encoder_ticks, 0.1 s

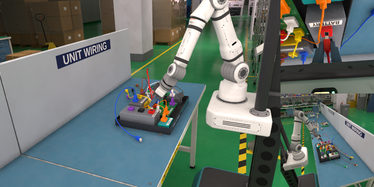R joints -47 19 135 -89 24 130, 435 266 130, 57 0 -82, -1 100 0, 14. Torso joints 495. Base. Camera 25 1320 636, 38 -85 -37, -92 -40 -4
1514,2266,3583,1035,2326,3526,14,495,0,0,2048

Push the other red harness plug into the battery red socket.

1516,2272,3581,1022,2326,3538,0,495,0,0,2048
